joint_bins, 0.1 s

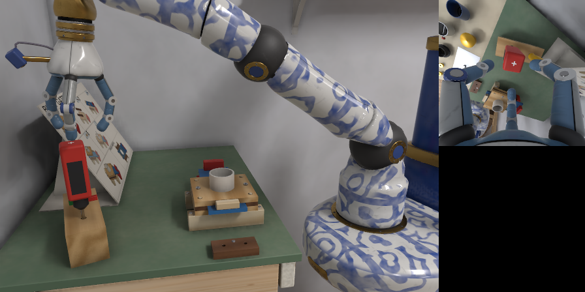R joints 1 51 -51 29 40 101 79, 643 -149 1097, 12 -4 -99, -24 -97 1, 70, tips 0 -43 146, 37 21 146, -37 21 147. Torso joints 462. Base. Camera 639 493 1248, -37 -87 -31, -92 40 -1

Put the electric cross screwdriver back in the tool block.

125 125 123 132 128 136 126 125 128 128 128 128 128 128 128 128 128 128 128 128 128
